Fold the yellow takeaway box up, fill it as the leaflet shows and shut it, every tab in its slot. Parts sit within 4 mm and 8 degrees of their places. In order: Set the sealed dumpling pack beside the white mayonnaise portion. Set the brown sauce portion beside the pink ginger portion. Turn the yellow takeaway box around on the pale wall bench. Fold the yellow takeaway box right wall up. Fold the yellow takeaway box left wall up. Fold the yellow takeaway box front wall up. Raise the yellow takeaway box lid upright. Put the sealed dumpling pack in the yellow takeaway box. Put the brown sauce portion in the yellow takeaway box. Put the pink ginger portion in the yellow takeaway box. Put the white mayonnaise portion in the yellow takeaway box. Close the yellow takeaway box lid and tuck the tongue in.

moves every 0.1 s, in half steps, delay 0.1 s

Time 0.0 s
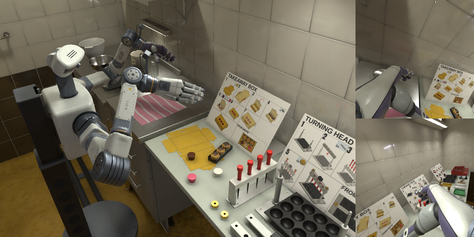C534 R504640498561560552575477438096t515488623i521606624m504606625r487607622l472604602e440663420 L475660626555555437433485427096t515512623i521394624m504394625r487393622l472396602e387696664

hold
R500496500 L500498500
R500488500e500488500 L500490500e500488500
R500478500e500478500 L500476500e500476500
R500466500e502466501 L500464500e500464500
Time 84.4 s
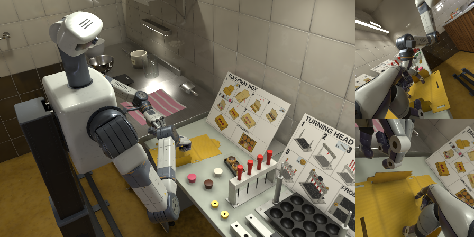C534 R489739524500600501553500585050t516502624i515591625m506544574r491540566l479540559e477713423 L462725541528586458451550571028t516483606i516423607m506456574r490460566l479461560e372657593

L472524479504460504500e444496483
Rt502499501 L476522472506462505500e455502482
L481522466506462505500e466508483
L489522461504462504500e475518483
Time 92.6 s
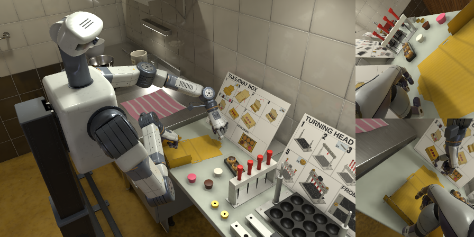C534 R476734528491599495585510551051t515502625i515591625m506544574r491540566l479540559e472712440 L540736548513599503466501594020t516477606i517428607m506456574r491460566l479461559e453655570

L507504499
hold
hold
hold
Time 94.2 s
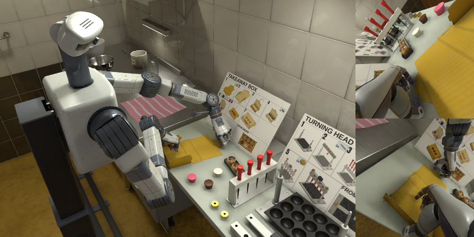C534 R476738528492600496585509551051t515502625i515591625m506544574r491540566l479540559e472712438 L542744547514599504468500595020t516477606i517429607m506456574r491460566l479461559e459662558

hold
Ri500500501 Li500500501
hold
R501512498 Lt501489500i501510501
Lt500498500i500501500m500500499
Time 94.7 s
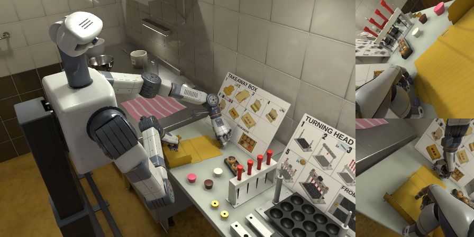C534 R476738528493600496585508552051t515502625i515591625m506544574r491540566l479540559e472712438 L542744547514599504468500595019t516477606i517429607m506456574r491460566l479461559e459663558

Lt501496499i501503499m500500497r499499498l500500498
Lt501496498i501503498r500500497l501500497
Ri501501500 Lm500500497
Lt500499500i500501501m500500497r500500497l501499497
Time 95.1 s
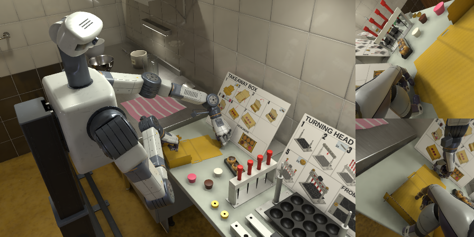C534 R476738528493600496585508552050t515502625i515591626m506544574r491540566l479540559e472712438 L542744547514599504467500595011t517472606i518434606m506456572r490460564l479461557e459663558

Lt500498499i500501500m500500497r500500497
Lm500500497l500500498
Li500502499m500500497r500500497l500500498
Lt500497499i500503499m500500497l500500498
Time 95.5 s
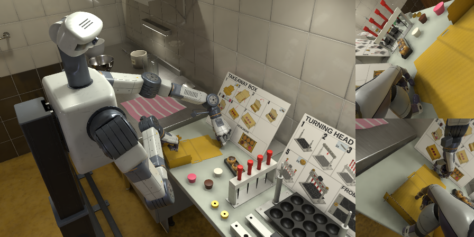C534 R476738528493600496585508551051t515502625i515591625m506544574r491540566l479540559e472712438 L542744547514599504467500595011t517471606i518434606m506456568r490460561l479460555e459663558

Ri501502500 Lm500500497r500499497l500499498
Lt501495499i501505499m500500497l500499498
L502498501t501494498m500499498
L502492501i501506499m500499498r499499499l500499499
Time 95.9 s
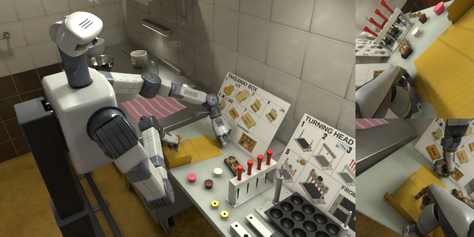C534 R476738528493600496585508551051t515502625i515591625m506544574r491540566l479540559e472712438 L542744547514599504468500595011t517471606i518435607m506456564r491459557l479459552e459662558

L502486501
L502482501t501493498i501506498r499499499
L500476500503500495500r500499499
L496470500504498488500
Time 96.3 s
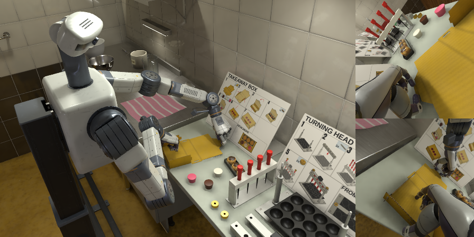C534 R476738528493600496585508551051t515502625i515591625m506544574r491540566l479540559e472712438 L542741547514599505468500595010t517471606i518435608m506455563r490458557l478459551e457660562

Ri501502500 L492458498507500481500
L487450498508500475500
L482442495510500471500
L477438493509500469500
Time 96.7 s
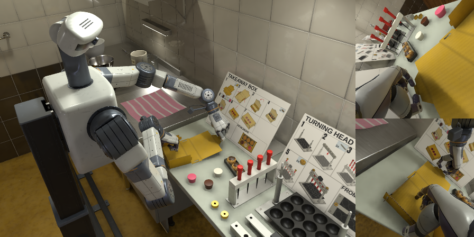C534 R476738528493600496585508551050t515502625i515591625m506544574r491540566l479540559e472712438 L541734547524597509467499594010t517471607i518435608m506455563r490458556l478459551e451654572

L473438491509500469500e449440557
Ri501503500 L469442491509500469500
L465444489511500470500
L462446486511502470500t501495498i501504499r500499499
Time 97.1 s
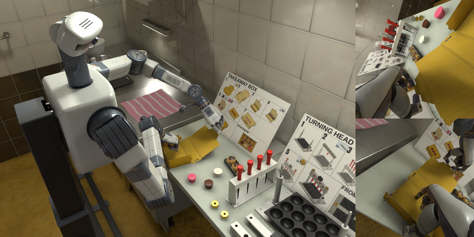C534 R476738528493600496585508551051t515502625i515592625m506544574r491540566l479540559e472712438 L536720545546587517467500594004t518466605i518440606m506455563r490458556l478459551e438639586

L462448483509502473500i500502500
L458454481505502476500t499502502i499498503m500501512r500502510l501502508e519360476
L454456484505502480500t499503501i499500501m500501511r500503510e530350454
L454464488506500483500t499503502i499498502m500500506r500501505l500501504e514394464
